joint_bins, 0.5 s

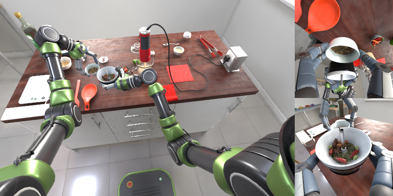R joints -18 16 105 66 -82 49, 613 115 163, 66 67 -35, 71 -70 0, 99, tips 0 -58 145, 12 58 146, -12 58 147. L joints 10 47 75 46 -100 154, 696 211 163, -20 -32 -93, 75 -66 6, 65, tips 0 39 145, 12 -42 146, -12 -44 147. Torso joints 633. Base. Head -9 56. Camera 106 -10 696, 55 -8 -83, -15 -99 0

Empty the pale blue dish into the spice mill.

101 171 39 136 144 84 170 128 128 128 128 128 128 128 128 128 140 145 104 133 133 104 103 128 128 128 128 128 128 128 128 128 128 128 128 128 128 128
